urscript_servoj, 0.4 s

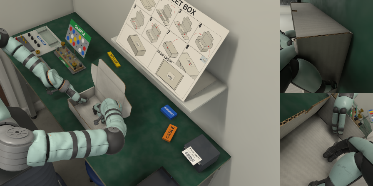R joints 68 33 -91 76 113 -34 -36, 458 -24 15, 1 1 -100, 10 100 1, 52, tips 13 7 104, 18 71 105, 4 72 105. L joints 48 52 -83 102 5 -23 17, 458 115 19, 67 2 -74, -2 100 1, 10, tips 9 -25 104, 19 -47 105, 3 -48 103. Torso joints 298. Base. Camera 11 -763 1216, 45 47 -76, 77 -63 6
servoj([1.1846, 0.5807, -1.5949, 1.3287, 1.9763, -0.5857, -0.6309]) # right
rq_move(90) # right
set_thumb([0.013, 0.007, 0.104]) # right
set_index([0.018, 0.071, 0.105]) # right
set_middle([0.004, 0.072, 0.105]) # right
servoj([0.8383, 0.9013, -1.4509, 1.7740, 0.0870, -0.4044, 0.2951]) # left
rq_move(222) # left
set_thumb([0.009, -0.025, 0.104]) # left
set_index([0.019, -0.047, 0.105]) # left
set_middle([0.003, -0.048, 0.103]) # left
set_torso([0.298])
set_base([0.000, 0.000, 0.0000])

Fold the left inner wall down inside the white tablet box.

servoj([1.1678, 0.5732, -1.5927, 1.3143, 1.9814, -0.5882, -0.6488]) # right
rq_move(79) # right
set_thumb([0.017, 0.005, 0.105]) # right
set_index([0.018, 0.072, 0.105]) # right
set_middle([0.005, 0.076, 0.107]) # right
servoj([0.8354, 0.9220, -1.4334, 1.8151, 0.0797, -0.4161, 0.2880]) # left
rq_move(171) # left
set_thumb([0.012, -0.022, 0.104]) # left
set_index([0.018, -0.063, 0.104]) # left
set_middle([0.003, -0.056, 0.105]) # left
set_torso([0.297])
